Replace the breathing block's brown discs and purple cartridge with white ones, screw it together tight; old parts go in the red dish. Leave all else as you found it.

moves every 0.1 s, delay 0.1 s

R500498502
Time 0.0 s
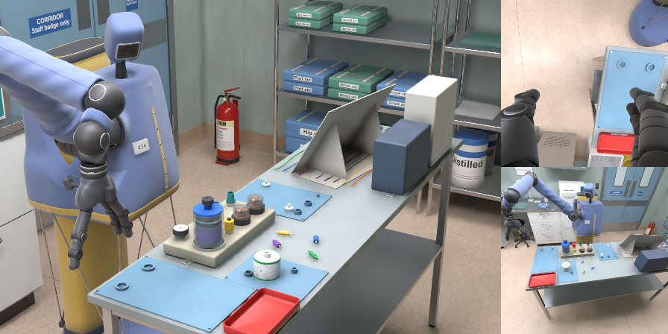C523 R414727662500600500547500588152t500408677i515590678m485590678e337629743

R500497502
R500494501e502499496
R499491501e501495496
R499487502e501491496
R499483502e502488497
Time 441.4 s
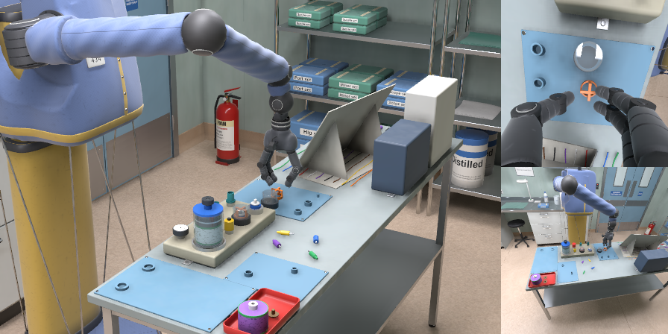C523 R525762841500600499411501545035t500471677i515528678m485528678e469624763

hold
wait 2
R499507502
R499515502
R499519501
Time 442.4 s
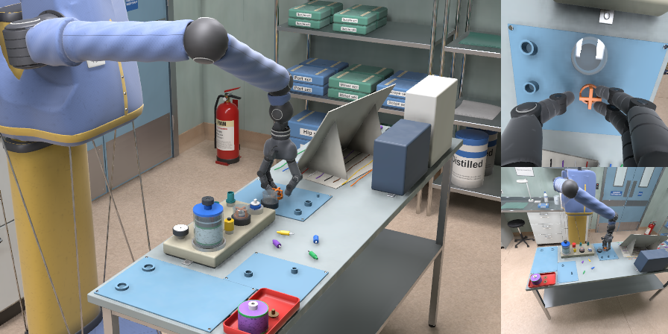C523 R525770841500600500411500545035t500471677i515528678m485528678e470630764

hold
Rt500505500i500496500m500495500
Ri500495500
Rt500506500i500495500m500495500
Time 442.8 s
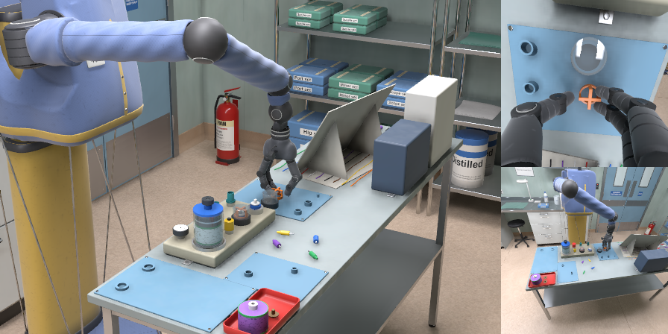C523 R524770841500600499411501545034t500471677i515528678m485528678e470630764

Rt500506500i500495500m500495500
Rt500505500i500495500m500495500
Rt500505500i500495500m500495500
Rt500501500i500499500m500499500
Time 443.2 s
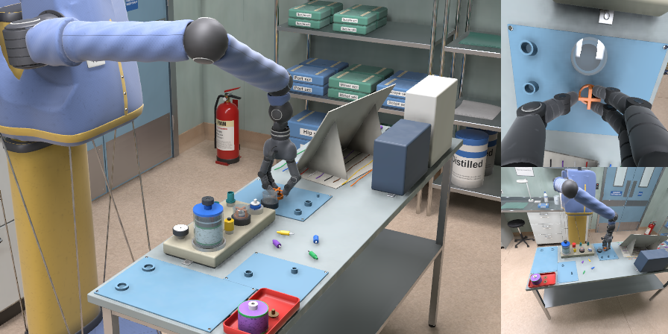C523 R524770841500600500411501545021t500478677i515522678m485522678e470630764

Rt500504498i500498499m500497499
Rt500507497i500496498m500495498
Rt500509497i500494498m500494498
Rt500508497m500494498
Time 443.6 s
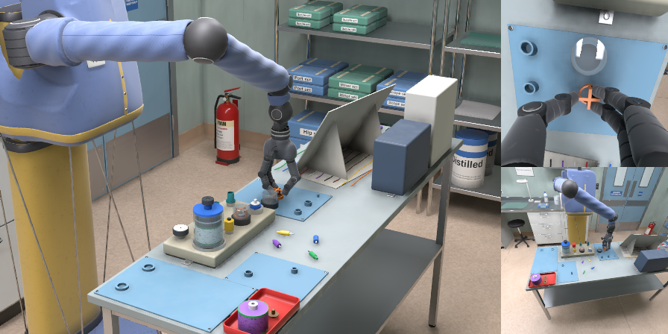C523 R524770841500600499411501545019t500479677i515521678m485520678e470630764

Rt500508497i500494498
Rm500493498
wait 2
R500488501
R500475501e498483500
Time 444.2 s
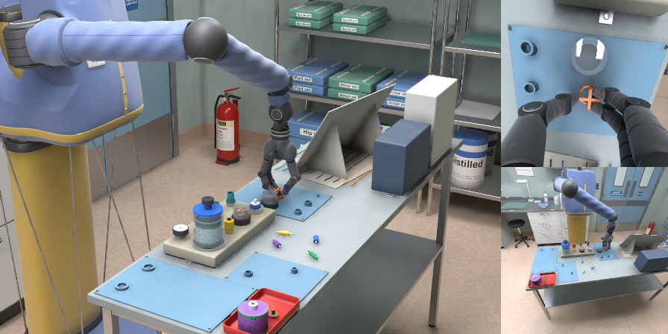C523 R524770841500600499411501545018t500480676i515521678m485520678e470630764

R499464500
R497463497
R493471486
R489481474
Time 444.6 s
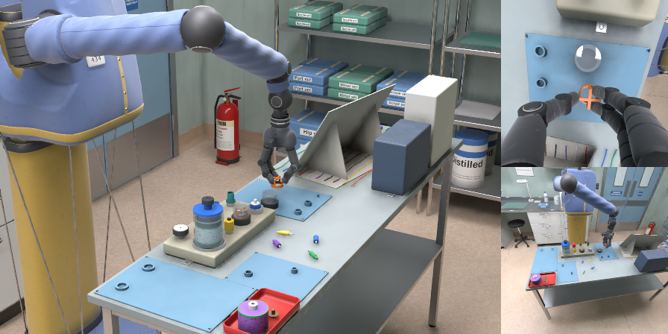C523 R524758840501600499411501545018t500480676i515521678m485520678e468621762

R484486460e480487465
R480488451e475486459
R478488447e472487457
R478487447e470487458
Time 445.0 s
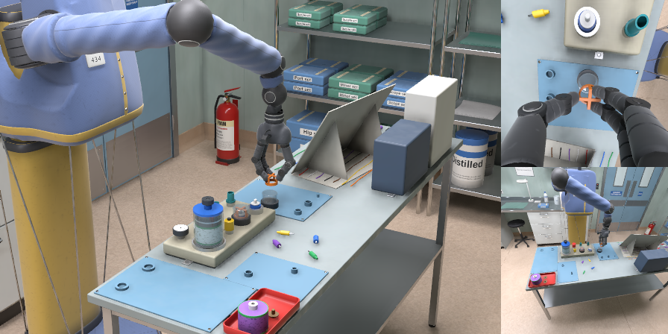C523 R518751825501600499411501545018t500480676i515521678m485520678e460614748

R478488449
R480490453
R484498464
R489505476
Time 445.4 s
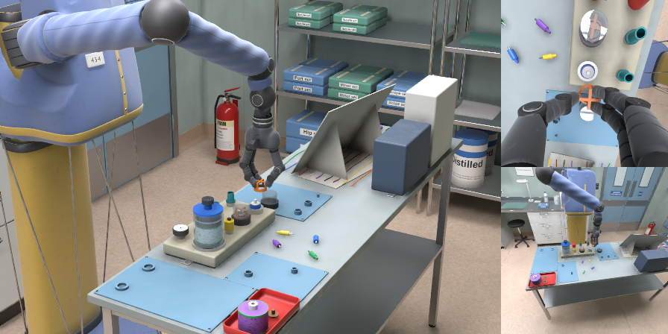C523 R510747803501600500411501545018t500480676i515521678m485520678e447609730

R495507489
R499503497
hold
R499499502
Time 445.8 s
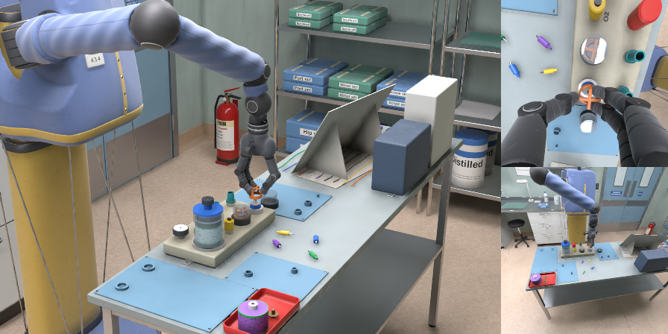C523 R507749795500600500411500545018t500480676i515521678m485520678e443610725

hold
hold
hold
hold
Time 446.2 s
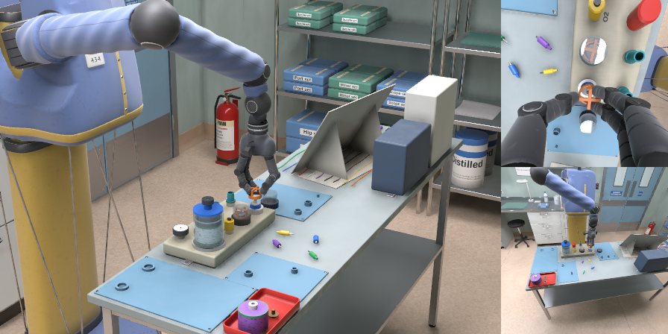C523 R507749795500600499411501545018t500480676i515521678m485520678e443610725

hold
R500499502
R500499503
hold
hold
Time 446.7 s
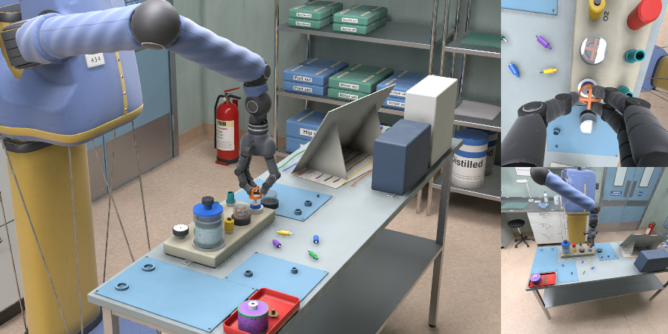C523 R507749796500600499411501545018t500480676i515521678m485520678e444610726

hold
R500500501
R500502501
R500503501
R499504501
R499504502
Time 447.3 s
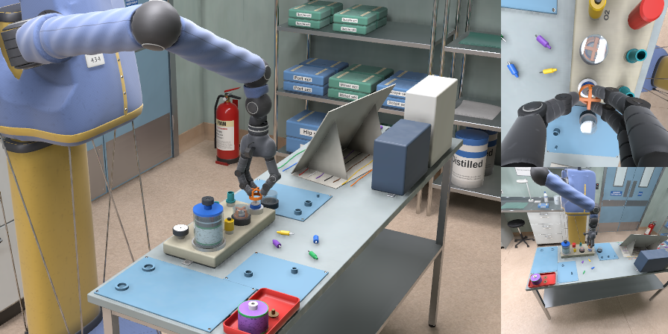C523 R507750796500600499411501545018t500480676i515521678m485520678e444611726

R499504502
R500504501
R500504501
R499504501
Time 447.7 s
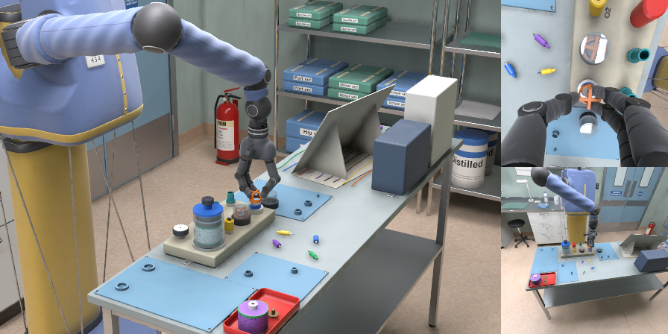C523 R507752796500600499411501545018t500480676i515521678m485520678e445613726

R499504501e502502502
R499504501
R500503502
R500504502
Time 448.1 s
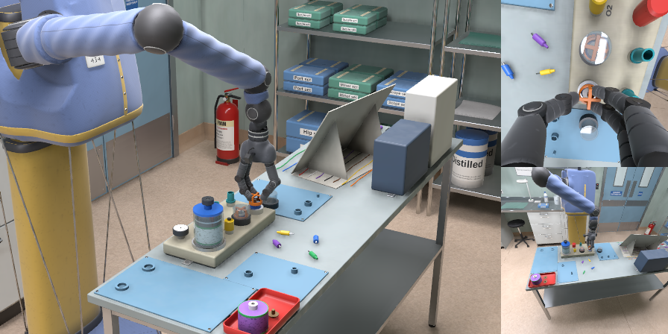C523 R507755796500600499411501545018t500480676i515521678m485520678e445613726

R500504501
R499504501
R499504501
R499503502
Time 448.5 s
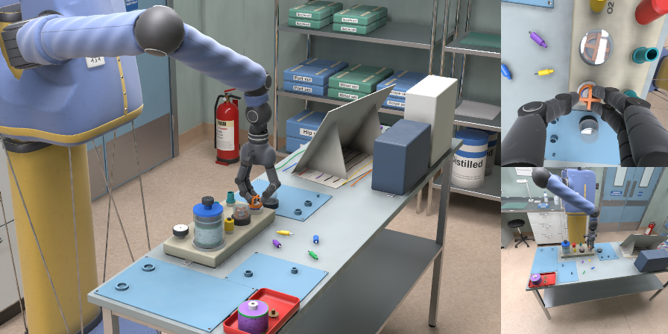C523 R507757796500600499411500545018t500480676i515521678m485520678e446615726

hold
R500499501
R500499501
hold
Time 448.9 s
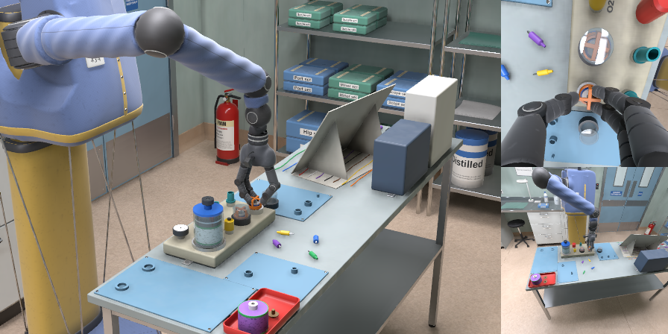C523 R507757796500600500411500545018t500480676i515521678m485520678e446616726

hold
hold
hold
Rt500505499i500496499m500496499
Rt500501500i500499500m500499500
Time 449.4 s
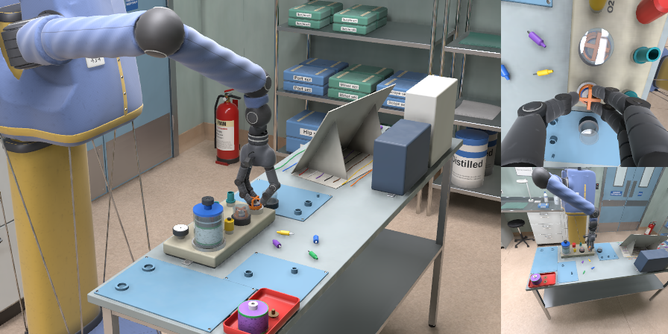C523 R507757796500600499411500545018t500480676i515521678m485520678e446615726

Rt500499500i500501500m500501500
Rt500498500i500503500m500503500
Rt500497500i500504500m500504500
Rt500494500i500506500m500506500
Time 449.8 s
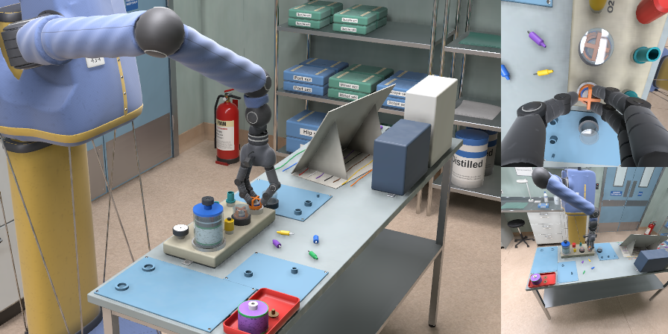C523 R507757796500600499411501545021t500478677i515522678m485521678e446615726

Rt500493500m500506500
hold
hold
hold
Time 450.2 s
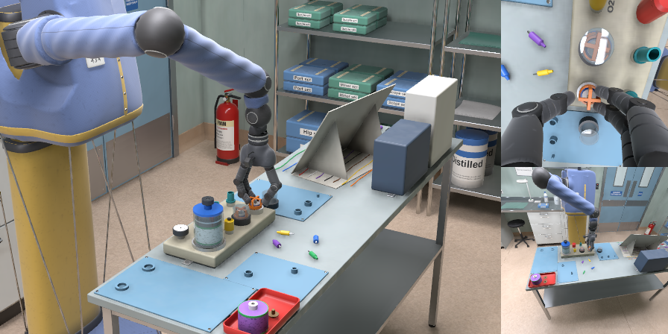C523 R507758796500600499411501545034t500471677i515527678m485527678e446616726

R500496502
R500487502
R500481501
R499485501
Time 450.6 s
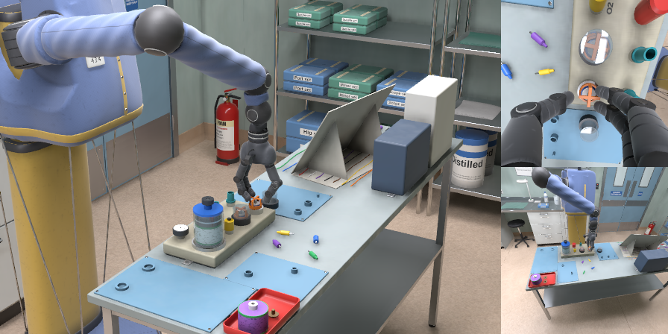C523 R507754796501600499411501545035t500470677i515528678m485528678e445614726

R499493501
hold
hold
hold
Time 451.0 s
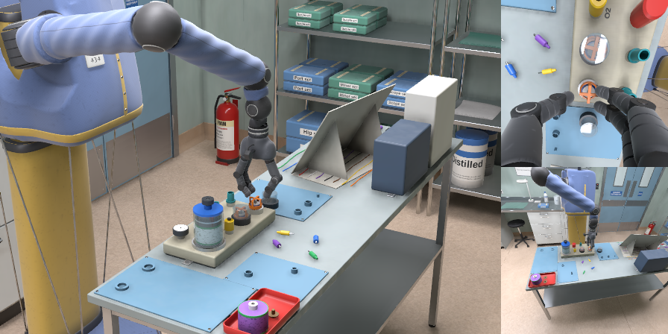C523 R507752796500600499411501545036t500470677i515528678m485528678e444612726

hold
R500490506500496500500t500495500i500506500m500505500
R503483512500490500500t500489500i500511500m500511500
R507486523499479500500
R510496534499468500500e520490529
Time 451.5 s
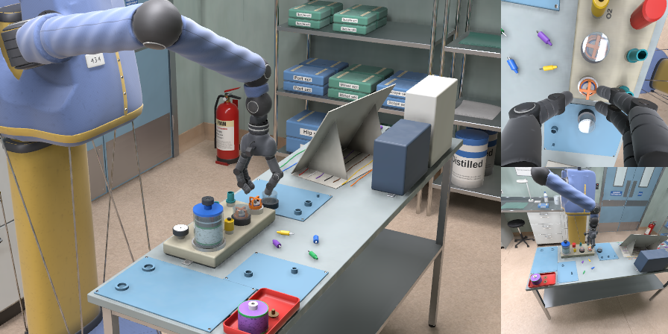C523 R508749798500600500408501539044t500466677i515532678m485532678e445610727

R513503541500461500500e525492537
R514506542500460500500e525495538
R512511540500460500500e524500538
R510515538500461500500e523503537
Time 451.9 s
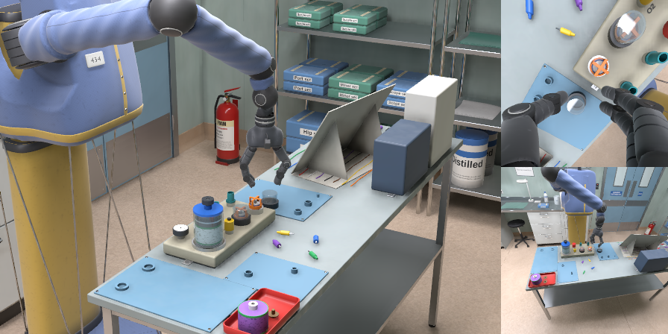C523 R513749813500600499401500490057t500459677i515539678m485539678e454606742

R508519529501467500500e519507530
R506520521501476499500
R503514511500487499500
R500506504
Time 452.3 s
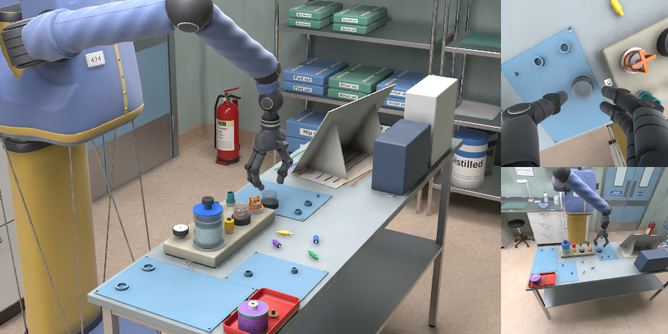C523 R516757825500600499416499445057t500459677i515539678m485539678e462607755

hold
hold
hold
hold
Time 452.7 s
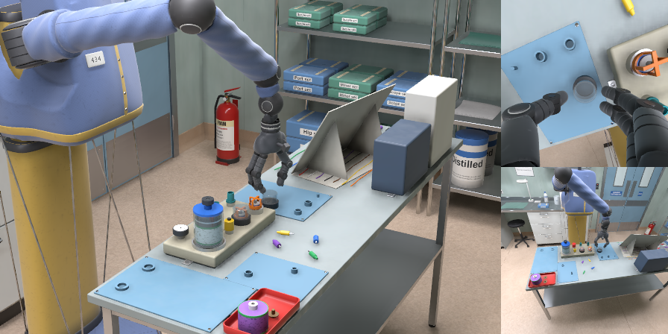C523 R516759826500600499419500442057t500459677i515539678m485539678e463608757

R500507501
R501514501
R500518501
R500515502
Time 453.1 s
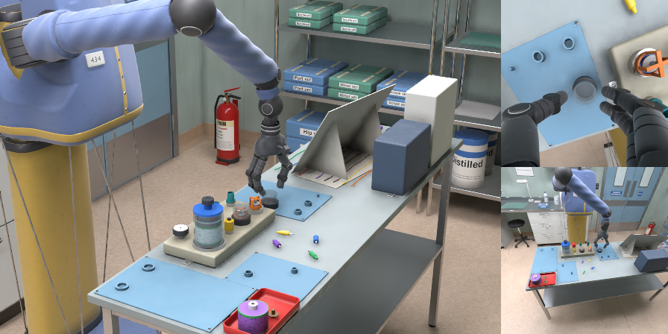C523 R516762826500600499418500442057t500459677i515539678m485539678e464610757

R500509502
hold
R499499501
hold
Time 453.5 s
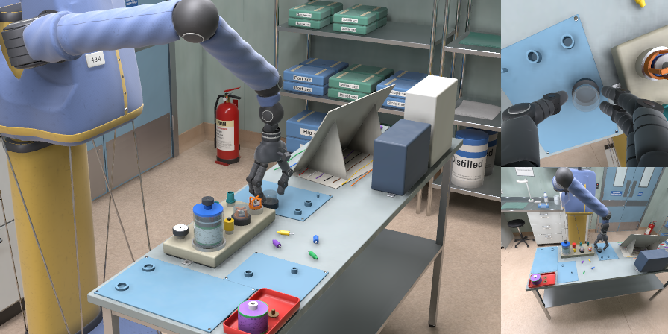C523 R517766826500600499418500442057t500459677i515539678m485539678e465614757

hold
hold
Rt500506500i500495500m500494500
hold
Ri500495500
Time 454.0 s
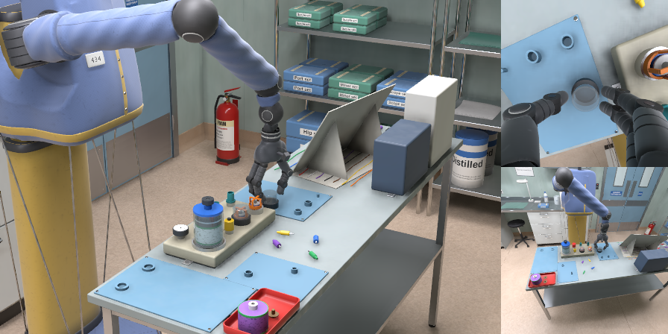C523 R517766826500600499418500442053t500462677i515537678m485537678e465614757

Rt500506500i500495500m500494500
Rt500506500i500495500m500494500
Rt500506500i500495500m500494500
Rt500502499i500499499m500499499
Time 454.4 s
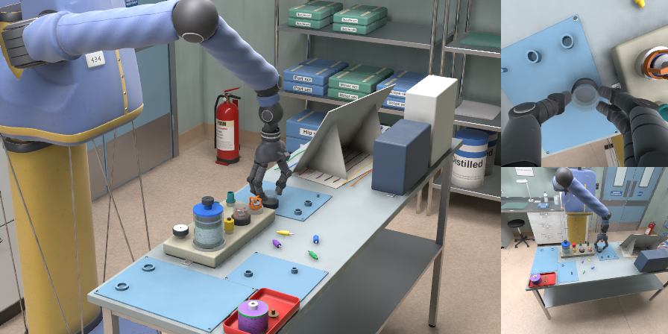C523 R517766826500600499418500442042t500467677i515532678m485531679e465614757

Rt500510497i500494498m500493498
Rt500518494i500488497m500487496
Rt500523492i500483496m500482495
Ri500483495
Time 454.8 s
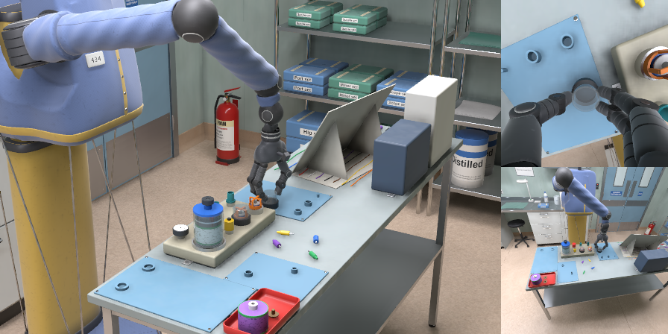C523 R517766826500600499418500442039t500469676i515531678m485531678e465614757

Ri500483495m500481494
hold
Rm500482495
hold
R499493501500498500500
R498484499500495500500
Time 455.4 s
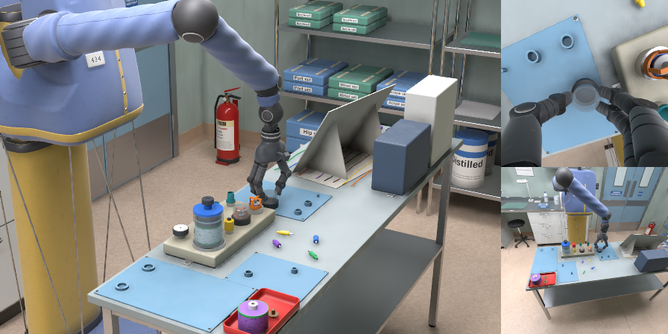C523 R517766826500600499419500442039t500470676i515531678m485530678e465614757

R497474494500486500500
R494468487500473500500
R491466481500464500500e483460494
R490467477500461500500e481459494
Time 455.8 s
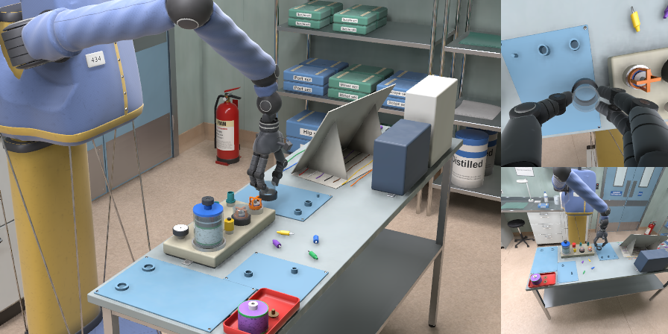C523 R515756822501600499438500422039t500470676i515531678m485530678e461605755

R489470475500460501500e480473483
R488473473500460501500e478482475
R487479470500460501500e478481479
R486485467500460501500e479477486
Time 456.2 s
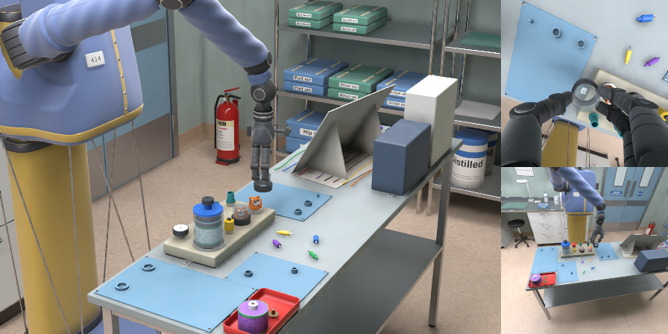C523 R510744810501600499490499401039t500470676i515531678m485530678e452591749

R486493470500465501500e483487484
R488503477500473500500e488505478
R493507485500483500500e494517478
R497506494e498518484
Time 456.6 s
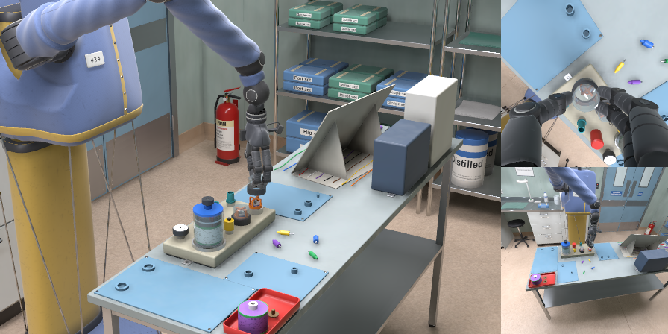C523 R505743799501600500535499406039t500470676i515531678m485530678e445585741

Re500515489
R500500502e500514491
Re500512492
hold
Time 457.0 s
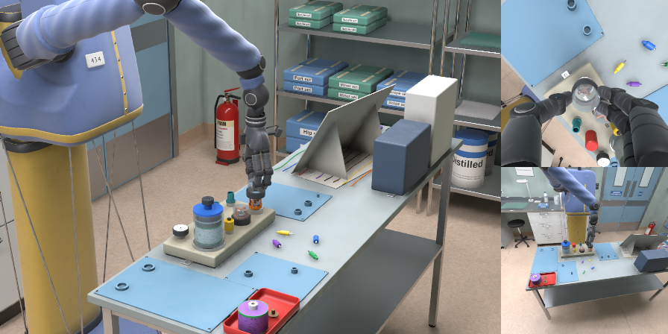C523 R505744797500600499538499407039t500470676i515531678m485530678e444591736

hold
hold
R499499502
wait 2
R500500501
R499502501499500499500
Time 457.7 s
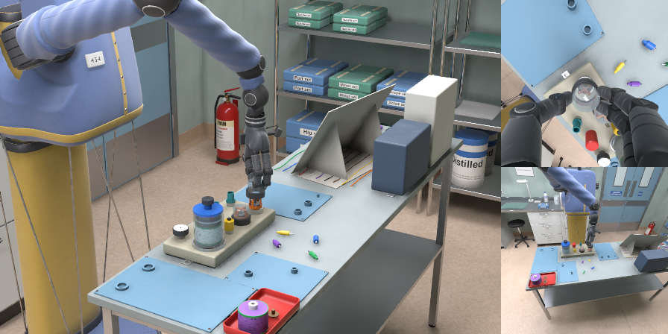C523 R505744797500600499538499407039t500470676i515531678m485530678e444593735

R499503502
R499503502499500499500
R499503502
R499504501
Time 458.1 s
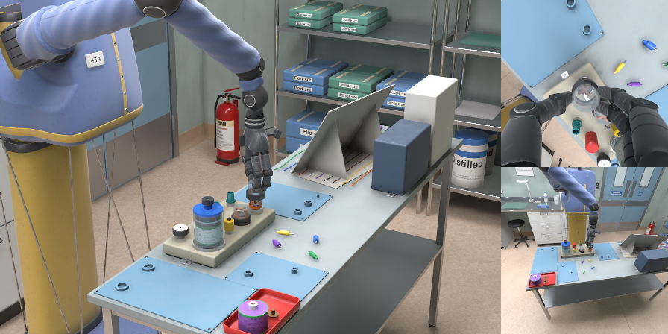C523 R505746797501600498538498407039t500470676i515531678m485530678e444593735

R499504501
R499505501
R500505502
R500505502
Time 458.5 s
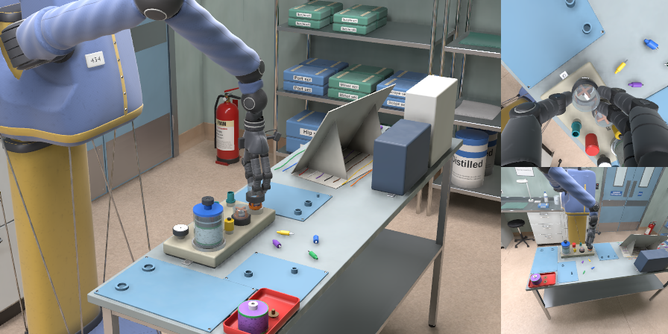C523 R505748797502600498538498407039t500470676i515531678m485530678e445595735

R500504502
R500504501500500499500
R500504501
R499504501
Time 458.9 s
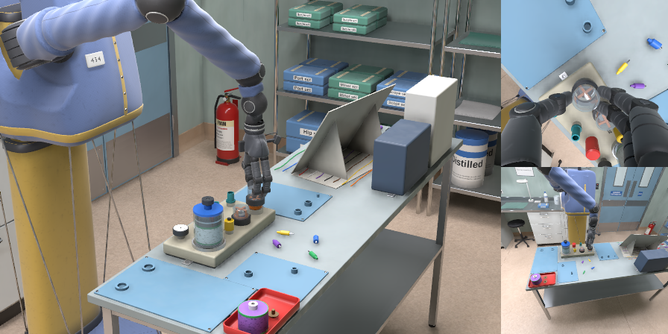C523 R505750797502600498538498407039t500470676i515531678m485530678e446597735

R499504502
R500504502
R500505502
R499505501
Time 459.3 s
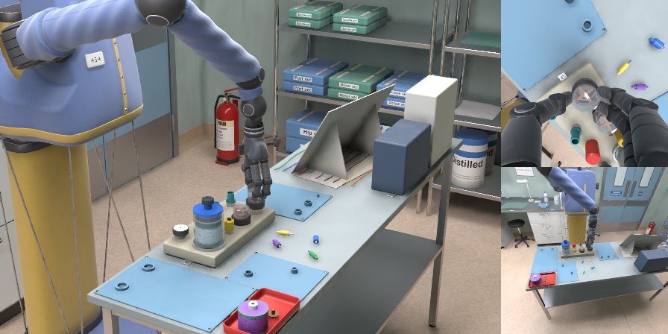C523 R505752797502600498538498407039t500470676i515531678m485530678e447598735

R499505501
R500504501
hold
R500499501
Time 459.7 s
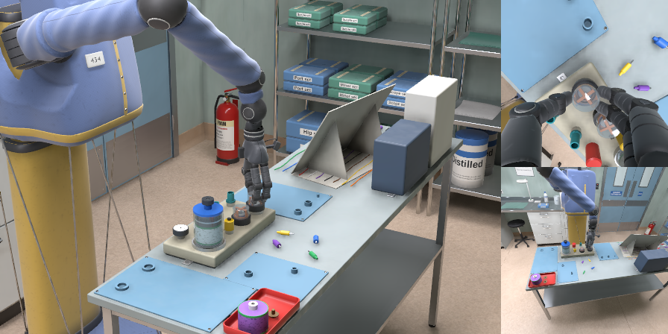C523 R505755797502600499538498407038t500470676i515531678m485530678e447600735

hold
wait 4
R500499501500520500500
R500499501501541500500
R500499501501551500500
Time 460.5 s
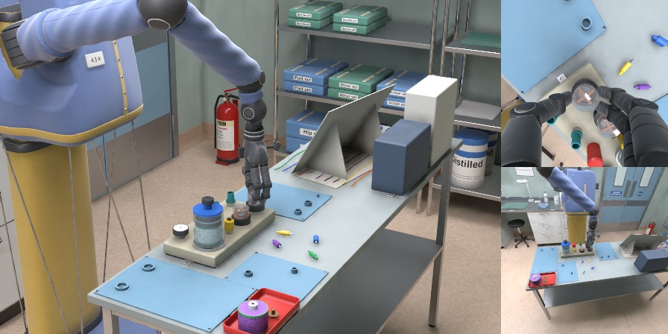C523 R505755798502600498529498404038t500470676i515531678m485530678e447601734

R500499501501552500500e498520489
R501499501500552500500
R501499501500552500500
R500499501501552500500
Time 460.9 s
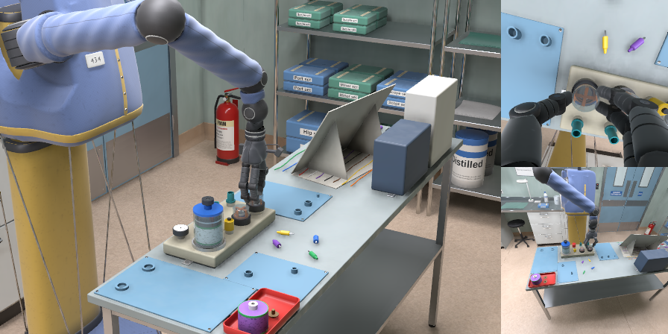C523 R505755797501600499456499410038t500470676i515531678m485530678e446609729

R500499501501552500500e497519490
R500500501500552500500
R500499501500552500500
R500499501500552500500
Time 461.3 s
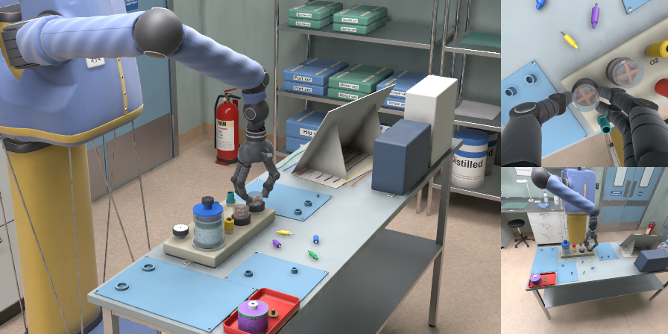C523 R505755797501600499407500464038t500470676i515531678m485530678e445617725

R500500501500551500500e497518492
R500499501500551500500
R499499501500552500500
R499499501500552500500e496519492
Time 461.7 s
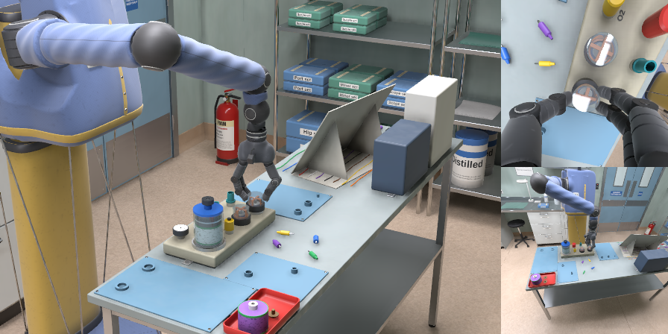C523 R505755797500600499407500536038t500470676i515531678m485530678e444624721

R499499501499552500500
R499499501499552500500e497515494
R499499501499552499500
R499499502500552500500
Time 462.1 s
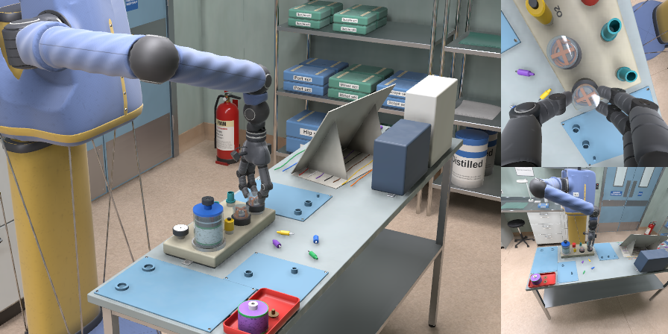C523 R505755796500600499456501590038t500470676i515531678m485530678e442631719

R499499502500551500500e498515497
R499499502500550500500
R499499502499550500500
R499499502500550500500e498514498
